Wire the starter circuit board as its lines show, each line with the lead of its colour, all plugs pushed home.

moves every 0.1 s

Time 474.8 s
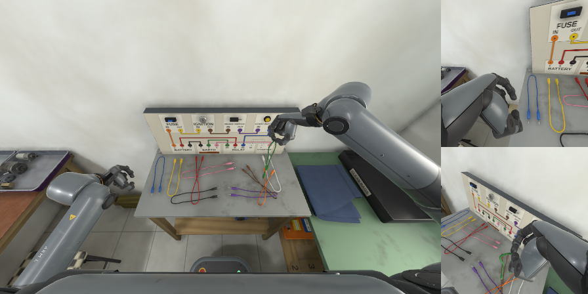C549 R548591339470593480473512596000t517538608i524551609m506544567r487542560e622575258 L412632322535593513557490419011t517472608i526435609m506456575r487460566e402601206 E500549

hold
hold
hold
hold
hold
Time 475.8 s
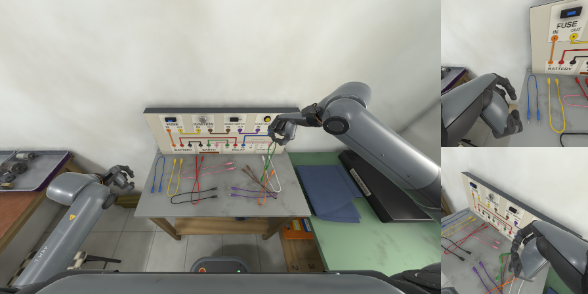C549 R548591339470593480473512596000t517538608i524551609m506544567r487542560e622575258 L412632322535593513557490419011t517472608i526435609m506456575r487460566e402601206 E500549

hold
hold
hold
hold
hold
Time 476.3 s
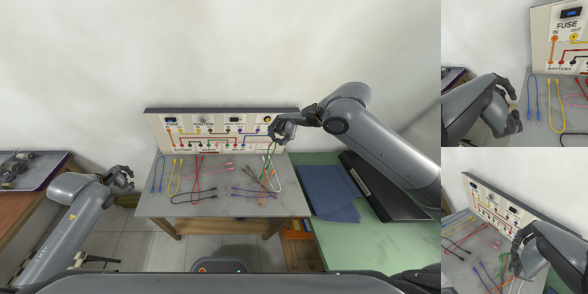C549 R548591339470593480473512596000t517538608i524551609m506544567r487542560e622575258 L412632322535593513557490419011t517472608i526435609m506456575r487460566e402601206 E500549

hold
hold
hold
hold
hold
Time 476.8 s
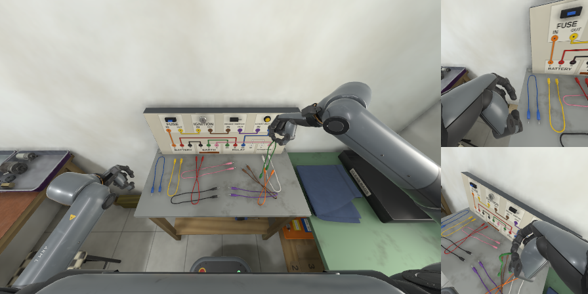C549 R548591339470593480473512596000t517538608i524551609m506544567r487542560e622575258 L412632322535593513557490419011t517472608i526435609m506456575r487460566e402601206 E500549

hold
hold
hold
hold
hold
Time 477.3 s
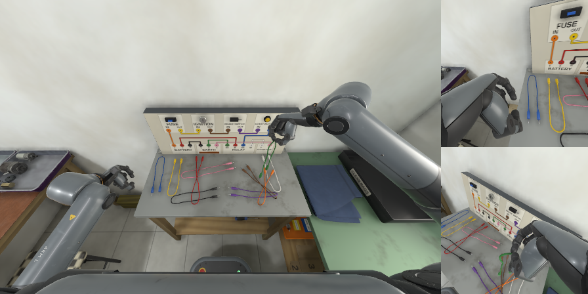C549 R548591339470593480473512596000t517538608i524551609m506544567r487542560e622575258 L412632322535593513557490419011t517472608i526435609m506456575r487460566e402601206 E500549

hold
hold
R496502502500496500500
R492506504500492500500
R489509506500489500500
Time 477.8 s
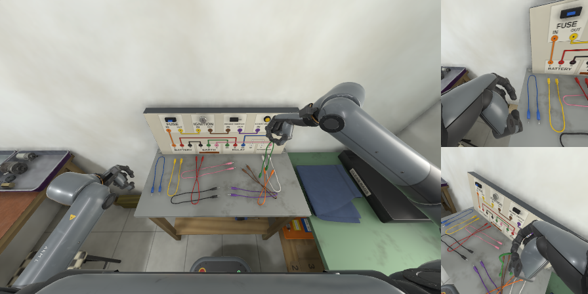C549 R546593340472593477466513593000t517538608i524551609m506544567r487542560e621576260 L412632322535593513557490419011t517472608i526435609m506456575r487460566e402601206 E500549

R485512508500486500500
R480516509500481500500
R477518511500478501500
R476519512500477501500i500496498r500500499
R476520511501477500500t501505497i500495497m500500499r500500498
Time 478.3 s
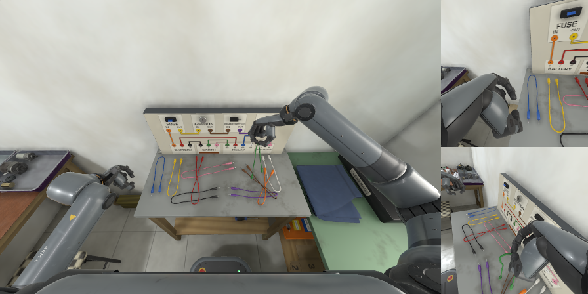C549 R534602345483593468433513573000t517538608i524551609m506544567r487542560e613580273 L412632321535593513557490419011t517472608i526435609m506456575r487460566e402601205 E500549

R474523506501480500500t501506497m500501498
R472526501500484500500t501507497i500494497m500500497r500501498
R469528494500487500500i500494496m500501498r500501498
R467529489501490500500m500500498
R464528482501494500500t501506497
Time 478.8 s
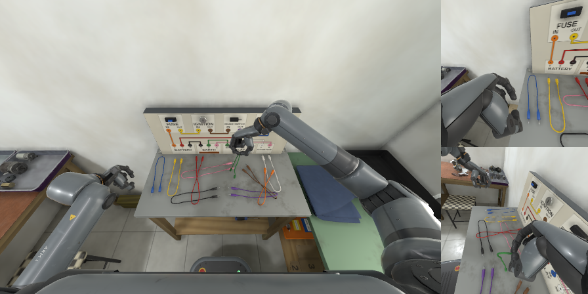C549 R518618343492593465416512552000t517538608i524551609m506545564r486543557e602586282 L412632321535593513557490419011t517472608i526435609m506456575r487460566e402601205 E500549

R462527477i500495497m500500499
R463529476500499500500t501505497i500496497
R466533478500498500500t501504498i500497498m500500501r500500501
R468536480500498501500m500500502r500499502
R470539481500499501500m500499503
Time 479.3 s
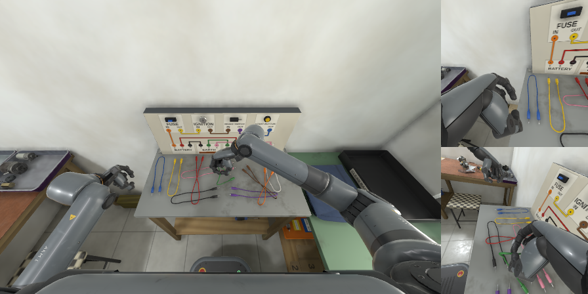C549 R498636331493593464414512549000t517538608i524551609m506545565r487542558e594596281 L412632322535593513557490419011t517472608i526435609m506456575r487460566e402601205 E500549

R473542482501499500500
R475544484501499500500i500496498m500500501
R478545485500499500500t501505497i500495497
R480545487500499500500t501506497m500501498r500501499
R485542491501499501500i500494497r500501498
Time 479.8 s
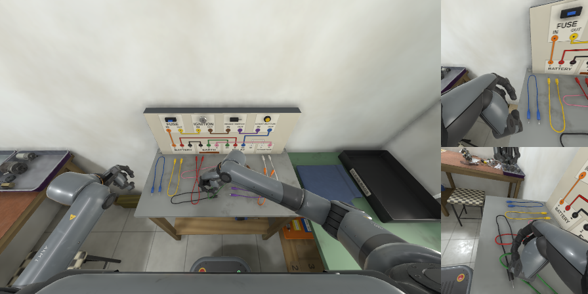C549 R486660322494593464413513547000t517538608i524551609m506545565r487542558e584605278 L412632322535593513557490419011t517472608i526435609m506456575r487460566e402601206 E500549

R489536493t501507496i500494496
R494526495m500500499
R497517497500500500500m500500499
R498509499t501506497
Rt501504498i500496498
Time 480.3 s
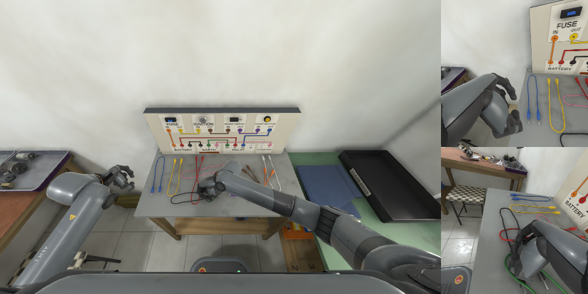C549 R483671321494593464413512547000t517538608i524551609m506545564r486543557e579609276 L412632322535593513557490419011t517472608i526435609m506456575r487460566e402601206 E500549

Ri500497498m500500501r500500501
Rm500499502r500499502
Rm500499503
Rr500499502
Rm500500502
hold
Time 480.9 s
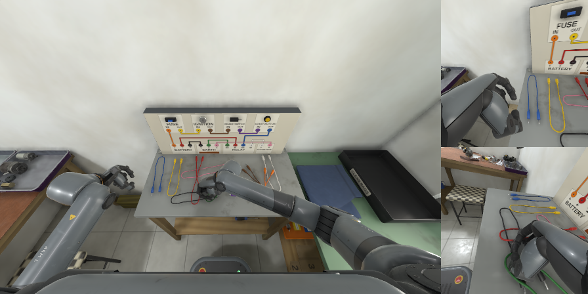C549 R483671321494593464413512547000t517538608i524551609m506544567r487541559e579609276 L412632322535593513557490419011t517472608i526435609m506456575r487460566e402601206 E500549

Rt500500499i500501499m500500502r500500502
Rt500494500i501509500m500500505r500499505
Rt500490500i501513500m500500506r500499506
Ri501512500m500500506r500499505
hold
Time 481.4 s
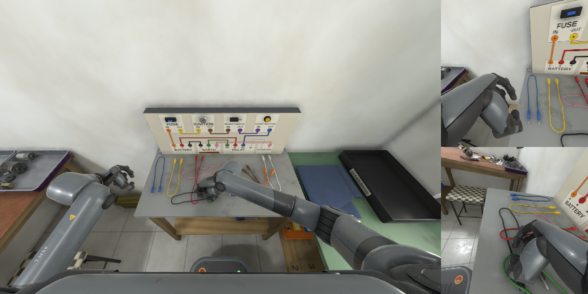C549 R483671321494593464413512547008t517529608i525564609m506544574r487540566e579609276 L412632322535593513557490419011t517472608i526435609m506456575r487460566e402601205 E500549

Ri500503500
hold
hold
hold
hold
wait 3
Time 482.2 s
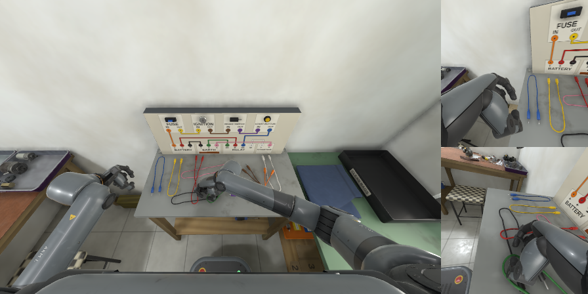C549 R483671321494593464413512547010t517528608i526565609m506544575r487540566e579609276 L412632322535593513557490419011t517472608i526435609m506456575r487460566e402601206 E500549

R500499500
R500496500
R501491500
R501485501
R501479502
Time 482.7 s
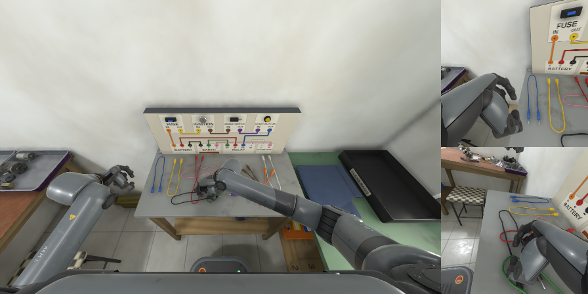C549 R483667321494593464413512547010t517528608i526565609m506544575r487540566e580608276 L412632322535593513557490419011t517472608i526435609m506456575r487460566e402601206 E500549

R505472506
R509468511
R516468520499500500500
R522470528498500500500
R526474532497500500500
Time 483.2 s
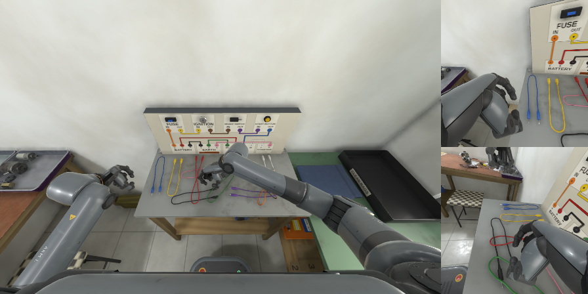C549 R490651330494593464413512547010t517528608i526565609m506544575r487540566e585602281 L412632322535593513557490419011t517472608i526435609m506456575r487460566e402601206 E500549

R526476532
R523478529498499500500
R519481524
R514486518499500500500
R510491512
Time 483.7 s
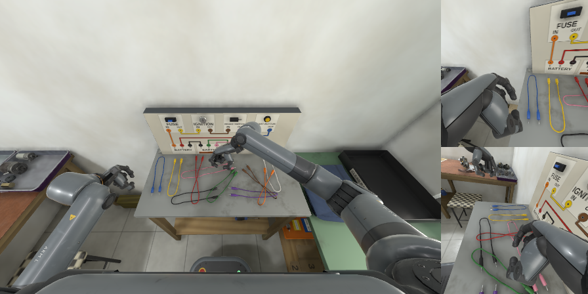C549 R501640344494592460412514546010t517528608i526565609m506544575r487540566e587595287 L412632321535593513557490419011t517472608i526435609m506456575r487460566e402601205 E500549

R506495507
hold
hold
hold
R509500498500505500500 L508502502500498500500
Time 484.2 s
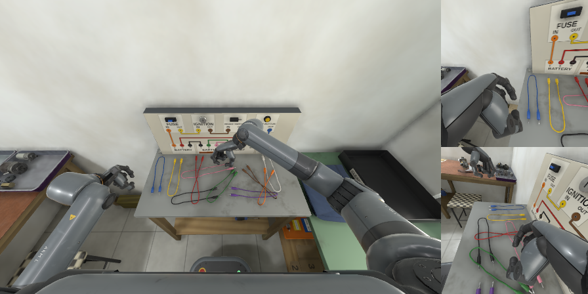C549 R503638345493592460413514547010t517528608i526565609m506544575r487540566e588594288 L413633322535593513558490419011t517472608i526435609m506456575r487460566e402601205 E500549

R520499497500511500500 L518504505499497499500
R531497496500517500500 L528505508499495499500
R540496496501522500500 L535506510499494499500
R548496494501526501500 L542508511498493499500
R553496493501529501500 L547510513498492499500
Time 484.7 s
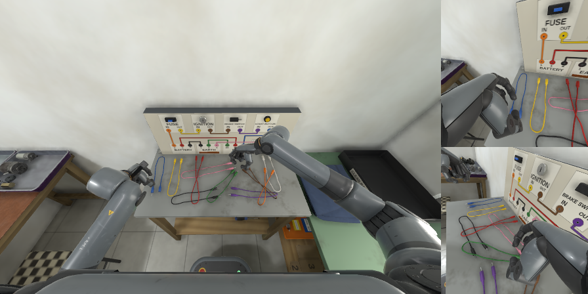C549 R524637343478592468438512578010t517528608i526565609m506544575r487540566e604594272 L431637327535592515566486427011t517472608i526435609m506456575r487460566e408609214 E500549

R554496493500530500500 L547511513498491499500
R554496493500530500500 L548511514498491498500e524518529
R554495493501530500500 L548510514498491498500e525516530
R554496492501530499500 L548510514498491498500
R553496492500530499500 L547511513498492498500
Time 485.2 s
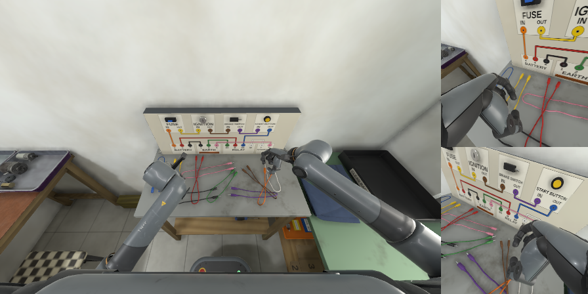C549 R553634340464592486491511599010t517528608i526565609m506544575r487540566e618590246 L457643335535592518578482440011t517472608i526435609m506456575r487460566e422620231 E500549

R554496493500530499500 L548511513499492498500
R554496493500530499500 L549510514499491498500e531507528
R552496493500530499500 L548510514498491498500e520501535
R547497494500527499500 L548511513498491498500e511496541
R538498495500522499500 L547511513498492498500e509493544
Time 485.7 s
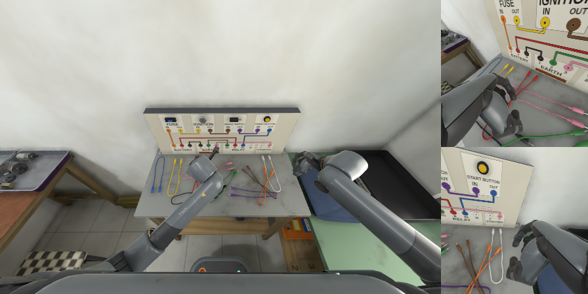C549 R581632337463592507543510589010t517528608i526565609m506544575r487540566e619589227 L484649343535591521586478455011t517472608i526435609m506456575r487460566e435622249 E500549

R529499496500517499500 L546511514498492497500e512491544
R521499498500512500500 L547511514498491497500e518488542
R511500499500507500500 L547511513499491498500e530489534
L545512512499491498500e539490523
L538515510499493498500
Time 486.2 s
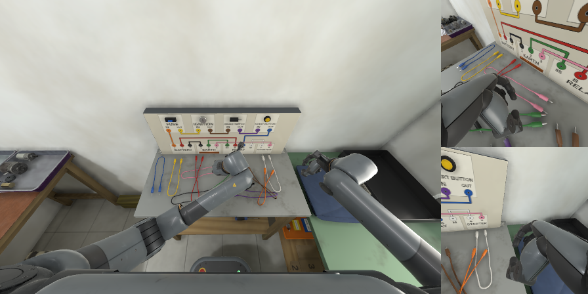C549 R589631337465593513557510581010t517528608i526565609m506544575r487540566e617590222 L510655350534591525592473470011t517472608i526435609m506456575r487460566e449616269 E500549

L529518507499495498500e524491513
L515518504e508493512
L504516502e500497506
L499510501
hold
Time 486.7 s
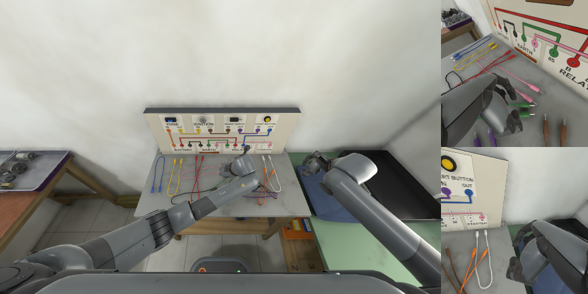C549 R589631337465593513557510582010t517528608i526565609m506544575r487540566e617590222 L516663352535590525592472473011t517472608i526435609m506456575r487460566e456613274 E500549

L500500499
hold
L500501500t500497500i500503500
L498503502500499500500t501496499i500503499
L497507503t502486495i499512494m500500497r500500498
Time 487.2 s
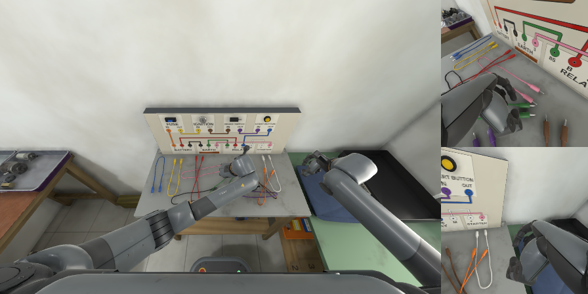C549 R589631337465593513557510582010t517528608i526565609m506544575r487540566e617590222 L515664353535590526592472474006t518469607i525438608m506456575r487460566e456613274 E500549

L497515503500499500500t500499500i500501500m500500499r500500501
L496520503t501493497i500508497m500500499r500500499
L497516502t499506502i500496503m500500502r500500501
L499510501t499504502
L500505500r500500501
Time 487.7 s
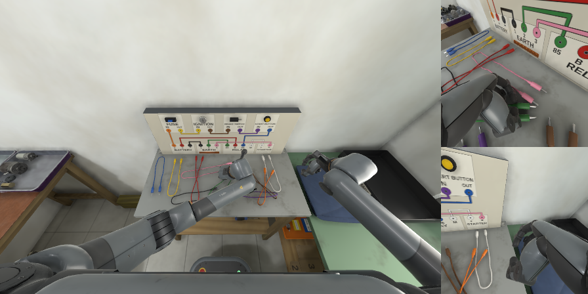C549 R589631337465593513557510582010t517528608i526565609m506544575r487540566e617590222 L514672354534590526593472475003t517468607i525440608m506456575r487460566e457613273 E500549

L500502500
L500502500
hold
hold
hold
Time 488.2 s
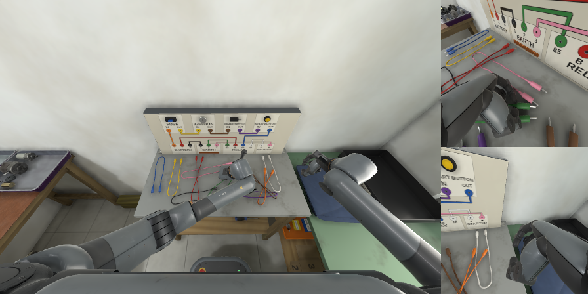C549 R589631337465593513557510582010t517528608i526565609m506544575r487540566e617590222 L514672354534590526593472475004t517468607i525439608m506456575r487460567e457613273 E500549

hold
Lt500497500i500502500
Lt500494500i500504500
Li500504500
Li500504500
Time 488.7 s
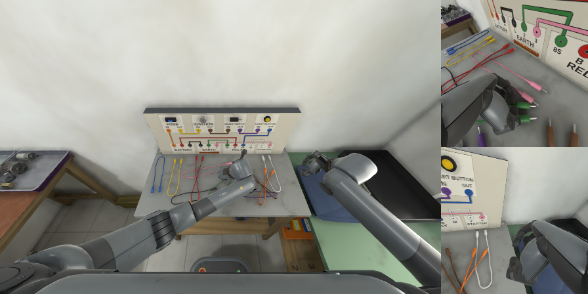C549 R589631337465593513557510582010t517528608i526565609m506544575r487540566e617590222 L514672354534590526593472475000t517463608i525443608m506456575r487460567e457613273 E500549

L500501500t500497500i500504500
Lt500497500i500504500
Lt500500499i500501499
Lt501495497i499505497m500500498r500500499
Lt502492495i499508495m500500497r500500497
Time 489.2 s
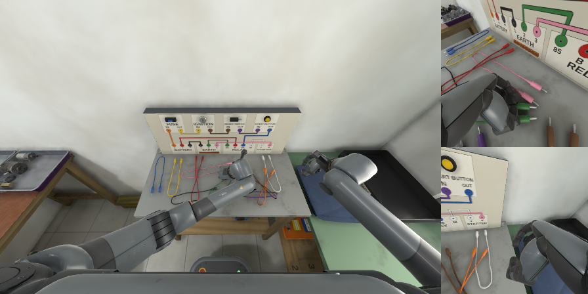C549 R589631337465593513557510582010t517528608i526565609m506544575r487540566e617590222 L514672354534590526593472475000t516462607i525445608m506456574r487460566e457613273 E500549

Lt502490495i499509495
Lt502492497i499507497m500500497r500500497
L500500500500499499500t502495498i500504498m500500497r500500497
Lt502497499i500503499m500500497
L500501500t502496498i500504498m500500497r500500497
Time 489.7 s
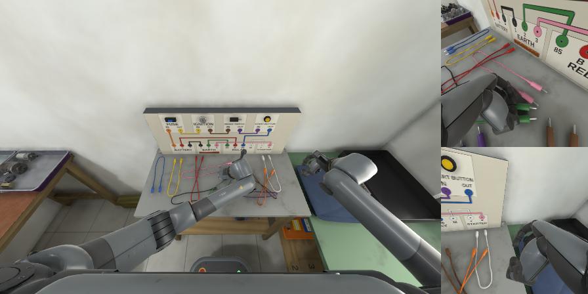C549 R589631337465593513557510582010t517528608i526565609m506544575r487540566e617590222 L514672354535590526593471476000t516462607i525446609m506456569r487460561e457613273 E500549

Lm500500497
Lm500500497r500500497
Lt502495497i500505497m500500497r500499498
Lt502494497i499506497m500500497r500499498
Lt502493496i499507496m500499498
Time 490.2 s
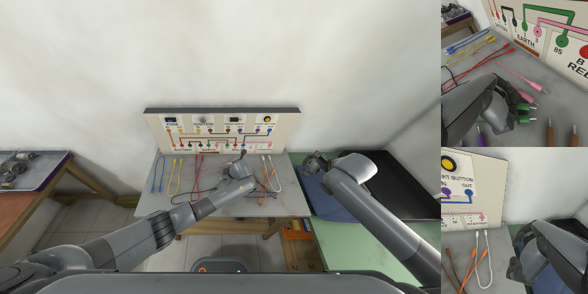C549 R589631337465593513557510582010t517528608i526565609m506544575r487540566e617590222 L514673354535590526593471476000t516462607i525446609m506456565r487459558e457613273 E500549

Lt502492496m500499498r500499499
Lt502491495i499508495
L500497500r500499499
L500492500t503491496r500499499
L500487500t503494498i500505497m500500501
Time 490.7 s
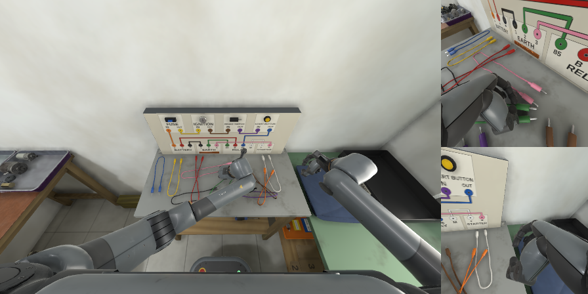C549 R589631337465593513557510582010t517528608i526565609m506544575r487540566e617590222 L514670354535590526593471476000t515461607i525447608m506455563r486457556e456613273 E500549

L499482500499499499500t503497499i500503498m500501502r500500502
L493478502498495496500m500501503r500501503e493500502
L487476505496490491500
L481481508495484487500
L478488508494481484500
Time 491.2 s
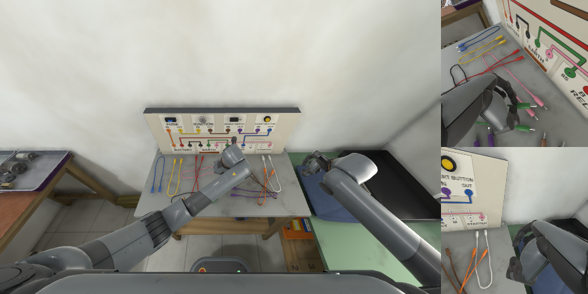C549 R589631337465593513557510582010t517528608i526565609m506544575r487540566e617590222 L508659356544585528589456495000t516461607i525446609m506456566r487458559e454614273 E500549

L477492508495480483500r500500499
L477494509496479483500
L477494509497479482500
L477495509498479482500
L477496509499479483500r500500501e496505490
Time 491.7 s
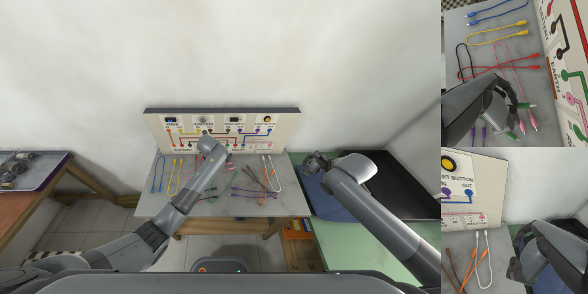C549 R589631337465593513557510582010t517528608i526565609m506544575r487540566e617590222 L495655362557569544563429530000t517461607i525446609m506456566r487458558e452617267 E500549

L479497511500480484500m500500501
L482500516500482486500r500500502
L488503519500486488500m500500502
L496505519501493494500r500501502
L501505515501497498500e496495512
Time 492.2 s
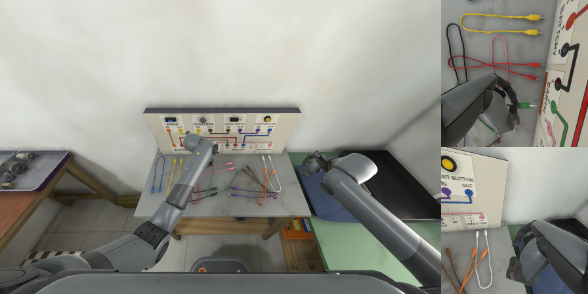C549 R589631337465593513557510582010t517528608i526565609m506544575r487540566e617590222 L489656371557557559539418542000t517461607i525446609m506456568r487459561e453617266 E500549

L501503508m500500501e493496508
Le497499503
Lm500500499r500499499
Lm500500498r500499498
hold
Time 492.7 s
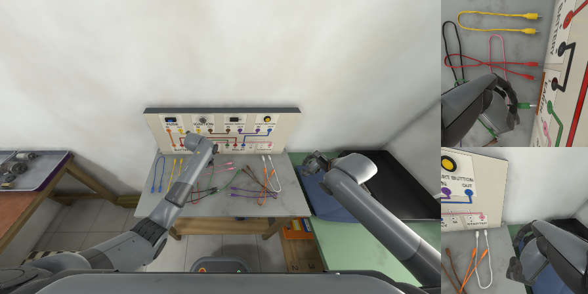C549 R589631337465593513557510582010t517528608i526565609m506544575r487540566e617590222 L489657372557557559538418542000t517461607i525446609m506456567r487458560e451616269 E500549

L500500501500501500500m500500498r500500498
L498499507498503501500
L497498512497506502500
L498498511497506501500
L498499507498503501500
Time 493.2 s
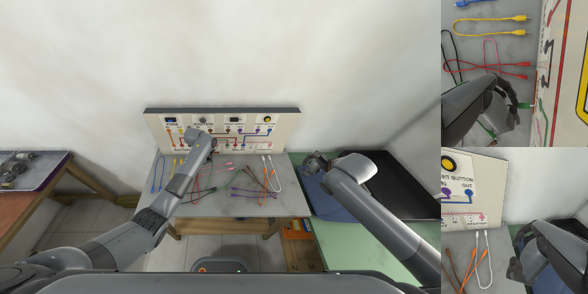C549 R589631337465593513557510582010t517528608i526565609m506544575r487540566e617590222 L488656376560560552543420543000t517461607i525446609m506456566r487458558e450613274 E500549

L498499505499501501500
L499499503
L499498502
L498497502
L496497502501500500500
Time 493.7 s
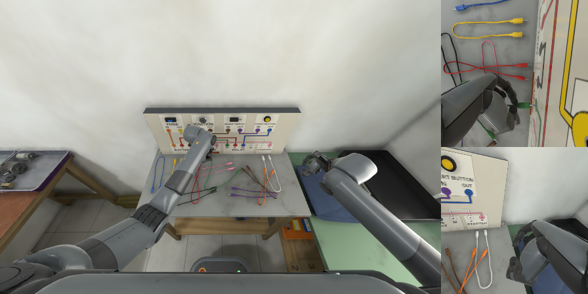C549 R589631337465593513557510582010t517528608i526565609m506544575r487540566e617590222 L487655378560561552543421543000t517461607i525446609m506456566r487458558e450612277 E500549

L495496501502499500500
L495494501502498500500t501495498i499505498
L495494502502498500500m500499499r500499499
L495495503502498500500t502494497i500506497
L496496504
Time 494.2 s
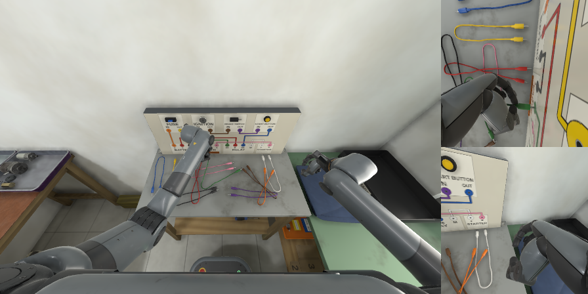C549 R589631337465593513557510582010t517528608i526565609m506544575r487540566e617590222 L485653378558559555542420542000t516461608i525446609m506455565r486457558e449613275 E500549

L498497504501499500500
Lt503493497i500507497m500501501r500501501
Lt503493496
Lt503492496i499508496
Lt503491495i499509495m500500499r500499499
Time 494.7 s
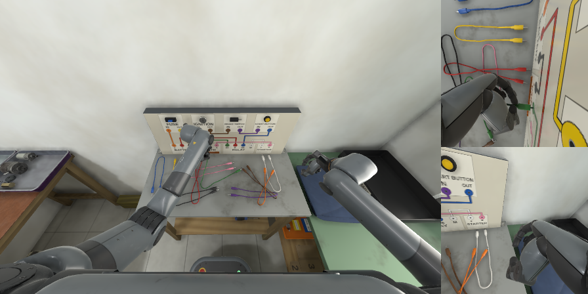C549 R589631337465593513557510582010t517528608i526565609m506544575r487540566e617590222 L484653379558559556542419542000t516461608i525446609m506456566r487458558e449613275 E500549

L500499504
L501500508
L501499512
L501499515t504491495m500499499r500500499
L501498515t504493496i499508496
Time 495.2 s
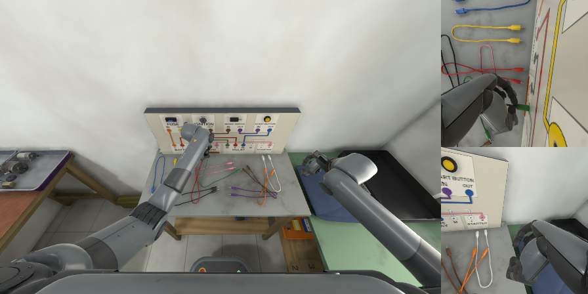C549 R589631337465593513557510582010t517528608i526565609m506544575r487540566e617590223 L484653382558560556542420542000t513460607i525445609m506455564r486457557e450611279 E500549

L502498513t505496498i500506498m500500501r500500501
L501498511i499506498m500501502r500501502
hold
Li499508496m500500502r500501502
Lt505496499
Li499509495
L500499505t506500500i500505497m500500502r500500502
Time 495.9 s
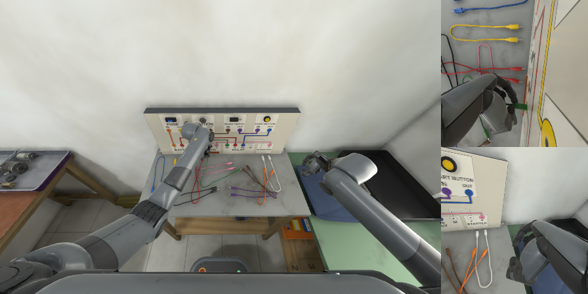C549 R589631337465593513557510582010t517528608i526565609m506544575r487540566e617590223 L484653383558559556542420542000t512459606i525444610m506456567r487459560e450610280 E500549

L501499502t504507501i500497498m500501505r500501505
L501499501t504512502i501492499m500501507r500500506
R500500501 Lt504514503i501491500m500500506r500501505
Lt504511502
Lt501504500
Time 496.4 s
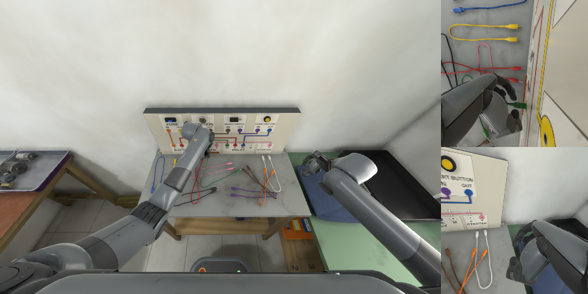C549 R589631337465593513557510582010t517528608i526565609m506544575r487540566e617590222 L485653382558559556542419542011t517473608i526435609m506456574r487460566e450611278 E500549

L500500499
L500500498m500500501
L498497497t500499500
L495494495
L493490491500501501500
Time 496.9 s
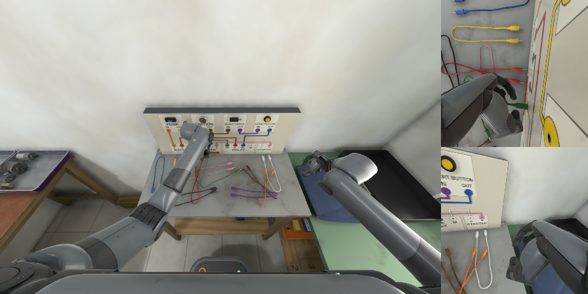C549 R589631337465593513557510582010t517528608i526565609m506544575r487540566e617590222 L484651381558559556542419542011t517473608i526434609m506456575r487460566e449612277 E500549

L493486488501503502500
L498487483502509507500e490505491
L506490480503516512500m500500499e488505493
L513495481504520515500e491503495
L519500482505523516500e493501497
